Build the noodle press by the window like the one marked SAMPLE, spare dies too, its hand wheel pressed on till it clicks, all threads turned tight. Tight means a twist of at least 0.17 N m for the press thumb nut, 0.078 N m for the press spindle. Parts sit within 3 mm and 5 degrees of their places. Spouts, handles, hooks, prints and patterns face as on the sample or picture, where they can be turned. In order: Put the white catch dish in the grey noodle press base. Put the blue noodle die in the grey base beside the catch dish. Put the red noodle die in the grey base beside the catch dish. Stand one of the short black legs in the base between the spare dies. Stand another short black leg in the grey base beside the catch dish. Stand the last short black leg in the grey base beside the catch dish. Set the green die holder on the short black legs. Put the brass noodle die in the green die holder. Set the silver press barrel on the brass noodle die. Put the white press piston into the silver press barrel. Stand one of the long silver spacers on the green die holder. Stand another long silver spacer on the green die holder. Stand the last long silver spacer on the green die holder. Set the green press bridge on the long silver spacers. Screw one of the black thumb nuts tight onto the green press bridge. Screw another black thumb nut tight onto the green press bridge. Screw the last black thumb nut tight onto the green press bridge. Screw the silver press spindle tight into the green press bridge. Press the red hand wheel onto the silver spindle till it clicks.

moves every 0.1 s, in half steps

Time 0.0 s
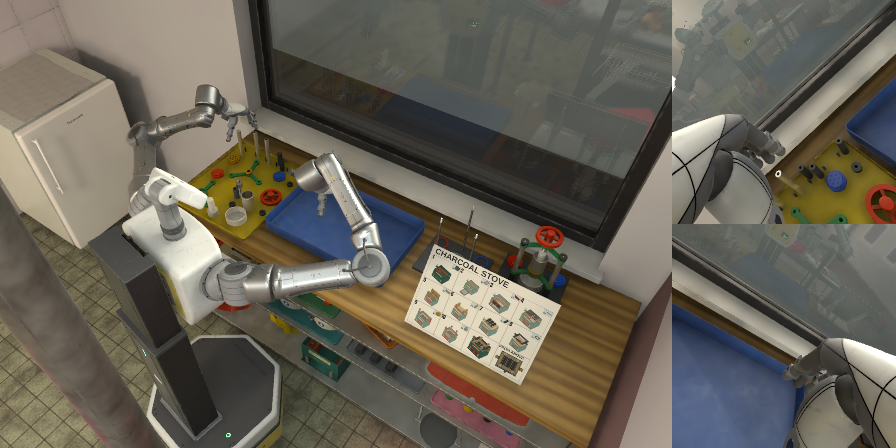C548 R493828574500600500570500572104t509490633i525612635m507613635r489613631e521805487 L407828670500600500430500428103t509510633i525388635m507387635r489387631e315827659

R498498498 L498498498
Li499500500m500502500
Li497500500m499521498r499511501
Li494500500m498547484r499545493
Li493500500m500557458r500563468
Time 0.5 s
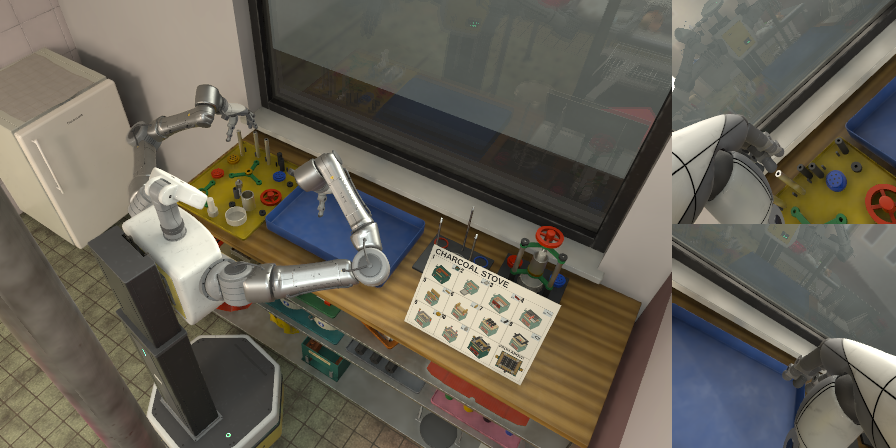C548 R493828574500600500570500572104t509490633i525612635m507613635r489613631e521805487 L407828670500600500430500428093t509510633i522388635m505413631r488406632e315827659

Lm501540454r501552444
Lm502516468r502523451
hold
Lm500501493r500500492
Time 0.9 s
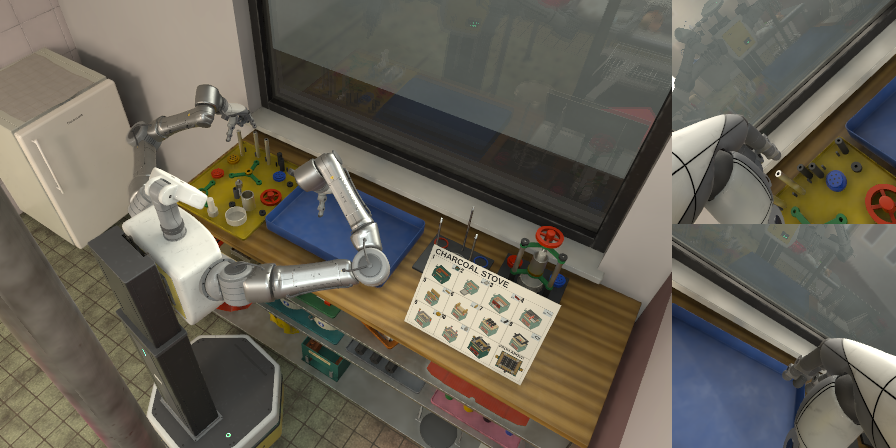C548 R493828574500600500570500572104t509490633i525612635m507613635r489613631e521805487 L407828670500600500430500428073t509510633i517389635m507453585r489457574e315827659

Lt500498501i499501500
L497496490502504500500t500496501i499502501m500500497e496494500
L494496477502510500500t500489502i500508502m500500498r500500498e479476494
L490492465502518500500t500501500i500499500m500500499r500500499e473474493
